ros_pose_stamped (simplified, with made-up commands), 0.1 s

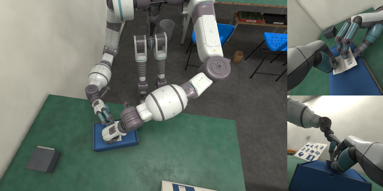R 582 -344 121, 75 46 -48, 56 -4 83, 18, tips 21 38 153, 30 76 154, 6 77 154. L 658 -337 100, 1 1 -100, -20 98 0, 0, tips 18 -52 152, 26 -63 154, 5 -62 153. Base. Camera 897 -195 930, -50 6 -86, 15 99 -2
right_pose: {position: {x: 0.5822, y: -0.3436, z: 0.1214}, orientation: {x: 0.540, y: 0.671, z: 0.479, w: 0.170}}
right_gripper: {position: 0.0184}
right_thumb: {thumb_x: 0.0211, thumb_y: 0.0375, thumb_z: 0.1529}
right_index: {index_x: 0.0300, index_y: 0.0759, index_z: 0.1541}
right_middle: {middle_x: 0.0060, middle_y: 0.0767, middle_z: 0.1539}
left_pose: {position: {x: 0.6576, y: -0.3366, z: 0.0996}, orientation: {x: -0.099, y: 0.995, z: 0.003, w: 0.004}}
left_gripper: {position: 0.0000}
left_thumb: {thumb_x: 0.0176, thumb_y: -0.0521, thumb_z: 0.1521}
left_index: {index_x: 0.0259, index_y: -0.0630, index_z: 0.1537}
left_middle: {middle_x: 0.0053, middle_y: -0.0618, middle_z: 0.1527}
base: {forward: 0.0000, left: 0.0000, turn_left: 0.000}

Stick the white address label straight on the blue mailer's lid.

right_pose: {position: {x: 0.5852, y: -0.3444, z: 0.1234}, orientation: {x: 0.540, y: 0.671, z: 0.479, w: 0.170}}
right_gripper: {position: 0.0465}
right_thumb: {thumb_x: 0.0211, thumb_y: 0.0175, thumb_z: 0.1519}
right_index: {index_x: 0.0300, index_y: 0.0889, index_z: 0.1551}
right_middle: {middle_x: 0.0060, middle_y: 0.0897, middle_z: 0.1549}
left_pose: {position: {x: 0.6593, y: -0.3352, z: 0.0921}, orientation: {x: -0.099, y: 0.995, z: 0.006, w: 0.005}}
left_thumb: {thumb_x: 0.0244, thumb_y: -0.0793, thumb_z: 0.1405}
left_index: {index_x: 0.0292, index_y: -0.0450, index_z: 0.1455}
left_middle: {middle_x: 0.0061, middle_y: -0.0559, middle_z: 0.1497}
base: {forward: 0.0001, left: -0.0001, turn_left: 0.000}
